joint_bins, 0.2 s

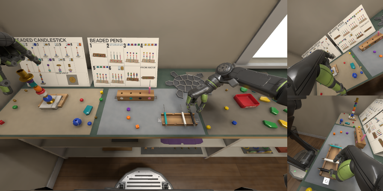R joints 83 52 -102 75 137 -80 -64, 415 -251 73, -49 5 -87, 9 100 1, 14, tips 15 27 124, 15 67 125, 7 44 74, -10 41 66, -21 39 60. L joints 15 107 24 128 103 -81 44, 340 319 368, 0 0 -100, -100 0 0, 72, tips 15 12 123, 16 -105 124, 6 -44 75, -10 -40 67, -21 -39 60. Torso joints 403. Base. Head 0 50. Camera 99 0 566, 64 0 -77, 0 -100 0

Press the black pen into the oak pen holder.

120 126 128 121 128 127 122 37 128 128 128 128 128 128 128 128 128 128 128 128 128 128 128 128 128 128 128 128 128 128 191 128 128 128 128 128 128 128 128 128 128 128 128 128 128 128 128 128 128 128 128 128
